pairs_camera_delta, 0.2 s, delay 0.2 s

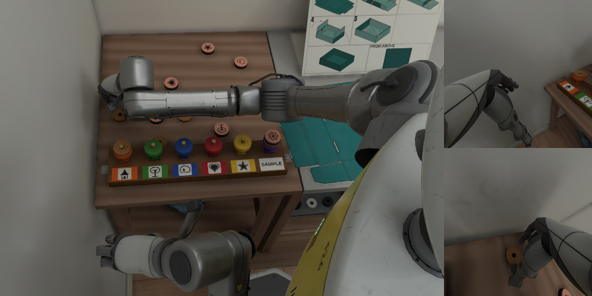R -289 -103 1110, -1 55 83, -75 -55 36, 32, tips 14 17 123, 16 83 125, 7 47 80, -11 43 71. L -164 191 795, -10 18 98, 99 1 10, 104, tips 9 10 133, 25 -112 135, 6 -113 135, -11 -113 131. Base. Camera 1718, 7 -51 -86

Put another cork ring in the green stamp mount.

R: position x=-1 y=+8 z=+15 rotation rx=+0.1 ry=-0.1 rz=+0.0 grip=+1 thumb thumb_x=+0 thumb_y=+0 thumb_z=+0 index index_x=+0 index_y=-1 index_z=+0 middle middle_x=+0 middle_y=+0 middle_z=+0 ring ring_x=+0 ring_y=+0 ring_z=+0 | L: position x=+0 y=+0 z=+0
